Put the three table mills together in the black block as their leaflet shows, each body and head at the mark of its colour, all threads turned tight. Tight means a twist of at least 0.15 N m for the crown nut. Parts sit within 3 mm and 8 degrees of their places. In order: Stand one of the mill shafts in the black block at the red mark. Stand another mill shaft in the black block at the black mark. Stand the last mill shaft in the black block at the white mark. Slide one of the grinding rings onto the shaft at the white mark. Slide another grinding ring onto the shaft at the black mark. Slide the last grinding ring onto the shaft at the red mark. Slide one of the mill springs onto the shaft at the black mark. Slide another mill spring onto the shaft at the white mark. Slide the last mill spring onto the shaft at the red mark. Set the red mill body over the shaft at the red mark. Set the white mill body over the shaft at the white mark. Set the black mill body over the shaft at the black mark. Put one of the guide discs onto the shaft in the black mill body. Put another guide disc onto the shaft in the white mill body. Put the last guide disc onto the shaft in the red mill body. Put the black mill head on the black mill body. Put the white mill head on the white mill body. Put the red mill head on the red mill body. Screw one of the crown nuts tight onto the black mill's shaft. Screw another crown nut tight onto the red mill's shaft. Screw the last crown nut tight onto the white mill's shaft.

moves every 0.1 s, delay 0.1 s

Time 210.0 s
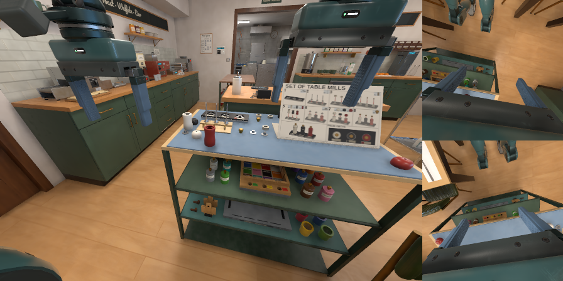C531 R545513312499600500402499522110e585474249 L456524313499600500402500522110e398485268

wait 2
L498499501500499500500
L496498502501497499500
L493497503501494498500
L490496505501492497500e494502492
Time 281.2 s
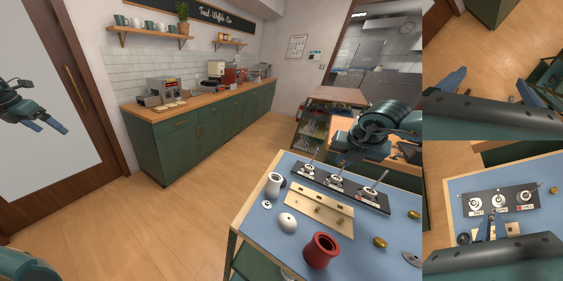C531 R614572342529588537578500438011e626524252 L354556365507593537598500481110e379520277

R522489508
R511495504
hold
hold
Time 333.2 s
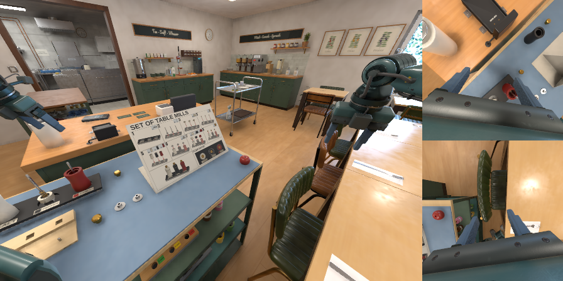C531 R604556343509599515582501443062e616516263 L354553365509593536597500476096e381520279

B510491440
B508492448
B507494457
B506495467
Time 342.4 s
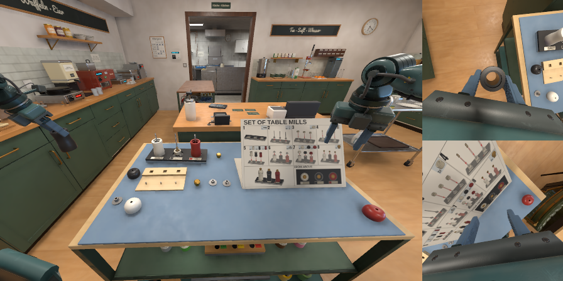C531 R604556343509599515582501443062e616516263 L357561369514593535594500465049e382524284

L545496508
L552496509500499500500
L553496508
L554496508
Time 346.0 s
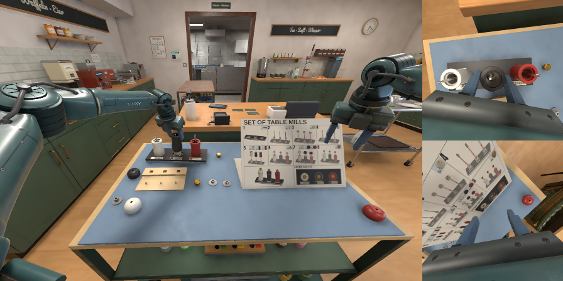C531 R604556343509599515582501443062e616516263 L460580396505592539594508468049e418517311

hold
hold
L502502499501500502500
L503504498501500504500
L503505498501500504500
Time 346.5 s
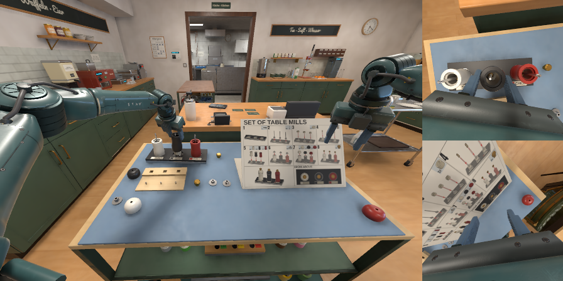C531 R604556343509599515582501443062e616516263 L460580396504592539594510468049e418517312

L501503499
L500502500
L499501500500500501500
L499501500501500502500
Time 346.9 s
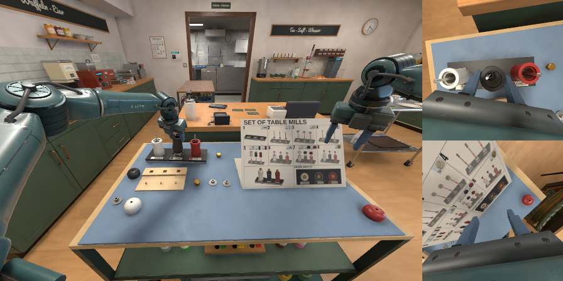C531 R604556343509599515582501443062e616516263 L461582396501592540594513468049e419517312

L498500500
L498500500500500501500e498505501
L498500501e497508501
L498502501500500499500
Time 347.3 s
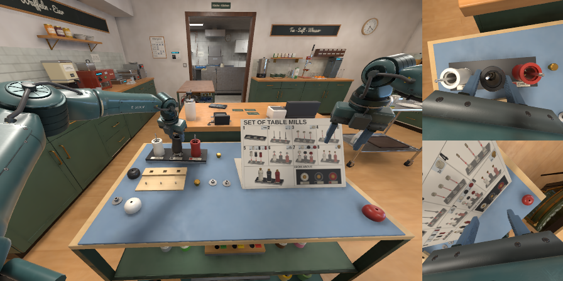C531 R604556343509599515582501443062e616516263 L460582396499591541594515468049e419517312

L497503501499500497500
L497503501498500494500
L497503501498500493500
L498502501499500495500
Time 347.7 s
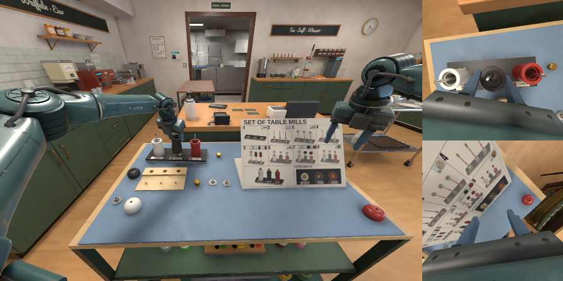C531 R604556343509599515582501443062e616516263 L459583396503592539594510468049e417520312

hold
hold
hold
hold
L500504500499500499500
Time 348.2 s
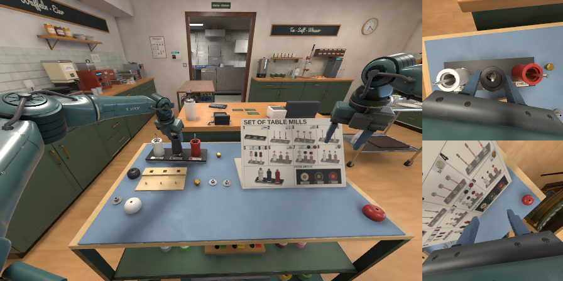C531 R604556343509599515582501443062e616516263 L459583396507592538595506468049e415521312

L500508501498500498500
L499509501498500498500
L499508500
L500506500
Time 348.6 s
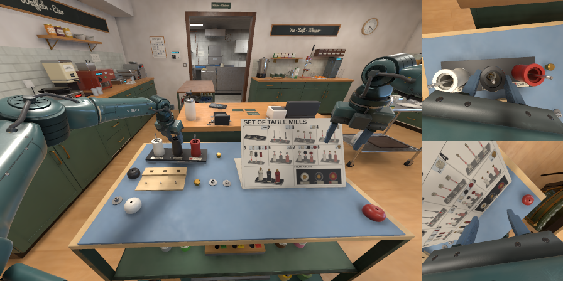C531 R604556343509599515582501443062e616516263 L458586396509593536595503468049e416523312

L500506500
hold
L500504499499500499500
hold
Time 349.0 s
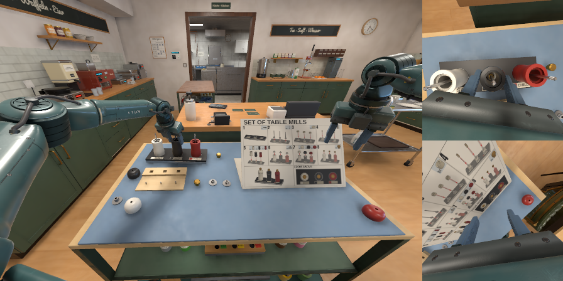C531 R604556344509599515582501443062e616516264 L458587397509593537595503468049e416524313

hold
L500501499
L500498499
L500495500
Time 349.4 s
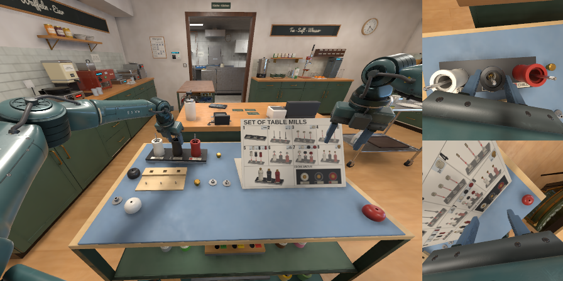C531 R604556344509599515582501443062e616516263 L458587397510593536595502468049e416524313

L500493500
L500495500
hold
L500499500
